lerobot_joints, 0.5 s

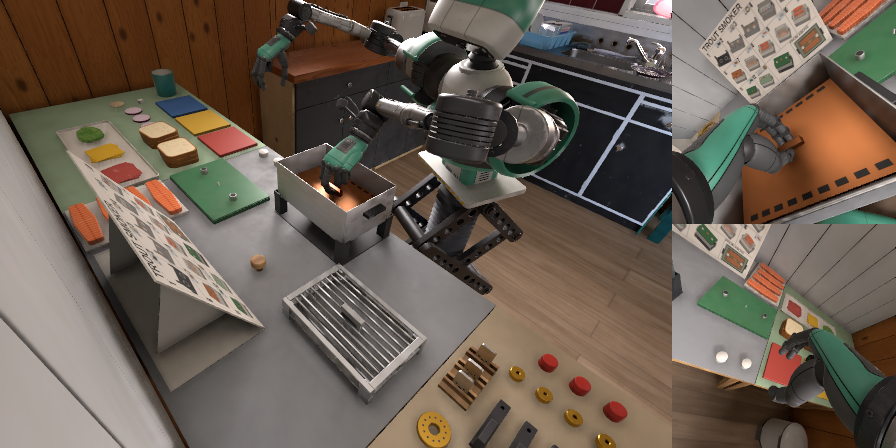R joints 91 89 -65 107 93 -70 3, 487 -399 234, 0 0 -100, 96 27 0, 54, tips 15 12 124, 24 81 126, 6 81 125, -10 40 66, -22 40 59. L joints 118 24 -108 125 67 -94 126, 414 34 122, 3 1 -100, -91 -42 -3, 7, tips 15 -34 124, 23 -57 125, 6 -57 124, -10 -43 56, -22 -42 50. Torso joints 229. Base. Camera 670 735 638, -27 -71 -65, -95 30 7
{"right_j1.pos": 90.7, "right_j2.pos": 89.2, "right_j3.pos": -65.3, "right_j4.pos": 107.1, "right_j5.pos": 93.0, "right_j6.pos": -69.7, "right_j7.pos": 3.0, "right_grip.pos": 56, "right_thumb_x.pos": 15.1, "right_thumb_y.pos": 12.5, "right_thumb_z.pos": 124.5, "right_index_x.pos": 23.7, "right_index_y.pos": 80.7, "right_index_z.pos": 125.6, "right_middle_x.pos": 6.3, "right_middle_y.pos": 81.3, "right_middle_z.pos": 124.8, "right_ring_x.pos": -9.8, "right_ring_y.pos": 39.9, "right_ring_z.pos": 66.1, "right_little_x.pos": -21.6, "right_little_y.pos": 39.6, "right_little_z.pos": 59.1, "left_j1.pos": 117.8, "left_j2.pos": 24.3, "left_j3.pos": -108.0, "left_j4.pos": 125.5, "left_j5.pos": 67.2, "left_j6.pos": -94.4, "left_j7.pos": 125.9, "left_grip.pos": 8, "left_thumb_x.pos": 14.8, "left_thumb_y.pos": -34.4, "left_thumb_z.pos": 123.8, "left_index_x.pos": 23.5, "left_index_y.pos": -56.6, "left_index_z.pos": 125.1, "left_middle_x.pos": 5.9, "left_middle_y.pos": -56.9, "left_middle_z.pos": 124.5, "left_ring_x.pos": -10.1, "left_ring_y.pos": -43.2, "left_ring_z.pos": 55.7, "left_little_x.pos": -21.8, "left_little_y.pos": -41.7, "left_little_z.pos": 50.5, "t1.pos": 228.7, "forward.pos": 0.0, "left.pos": 0.0, "turn_left.pos": 0.0}

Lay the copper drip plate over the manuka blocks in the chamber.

{"right_j1.pos": 90.7, "right_j2.pos": 89.2, "right_j3.pos": -65.3, "right_j4.pos": 107.1, "right_j5.pos": 93.0, "right_j6.pos": -69.7, "right_j7.pos": 3.0, "right_grip.pos": 56, "right_thumb_x.pos": 15.1, "right_thumb_y.pos": 12.7, "right_thumb_z.pos": 124.5, "right_index_x.pos": 23.7, "right_index_y.pos": 80.9, "right_index_z.pos": 125.6, "right_middle_x.pos": 6.3, "right_middle_y.pos": 81.4, "right_middle_z.pos": 124.8, "right_ring_x.pos": -9.8, "right_ring_y.pos": 39.8, "right_ring_z.pos": 66.1, "right_little_x.pos": -21.4, "right_little_y.pos": 39.6, "right_little_z.pos": 58.8, "left_j1.pos": 116.0, "left_j2.pos": 23.8, "left_j3.pos": -109.6, "left_j4.pos": 125.3, "left_j5.pos": 64.8, "left_j6.pos": -93.7, "left_j7.pos": 127.3, "left_grip.pos": 0, "left_thumb_x.pos": 16.3, "left_thumb_y.pos": -48.3, "left_thumb_z.pos": 118.8, "left_index_x.pos": 21.8, "left_index_y.pos": -49.2, "left_index_z.pos": 122.5, "left_middle_x.pos": 5.5, "left_middle_y.pos": -50.3, "left_middle_z.pos": 121.1, "left_ring_x.pos": -10.3, "left_ring_y.pos": -43.4, "left_ring_z.pos": 55.6, "left_little_x.pos": -21.4, "left_little_y.pos": -41.8, "left_little_z.pos": 50.5, "t1.pos": 228.7, "forward.pos": 0.1, "left.pos": -0.1, "turn_left.pos": 0.0}
